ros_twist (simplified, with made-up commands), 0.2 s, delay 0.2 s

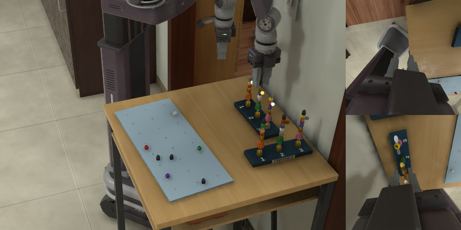R 477 -170 963, 0 0 -100, -65 -76 0, 26. L 257 24 907, -1 0 -100, 48 -88 -1, 26. Camera 889 -1619 1937, -36 71 -60, 89 46 1

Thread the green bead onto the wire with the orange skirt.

right_twist: {linear: {x: -0.079, y: -0.183, z: -0.060}, angular: {x: 0.00, y: 0.00, z: 0.00}}
right_gripper: {position: 0.026}
left_twist: {linear: {x: 0.000, y: 0.000, z: 0.000}, angular: {x: 0.00, y: 0.00, z: 0.00}}
left_gripper: {position: 0.026}
